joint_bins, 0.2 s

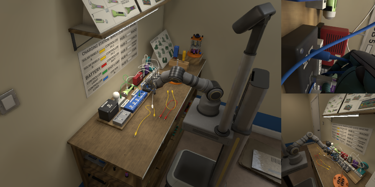R joints -30 60 -44 103 49 -25 -48, 584 -184 68, 13 -78 -61, 98 1 19, 1, tips 12 29 91, 16 46 94, 6 38 52. Torso joints 572. Base. Camera -15 1102 1002, 38 -71 -60, -88 -47 0

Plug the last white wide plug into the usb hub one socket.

129 130 129 127 128 128 129 0 128 128 128 128 128 128 128 128 128 128 128 128 128
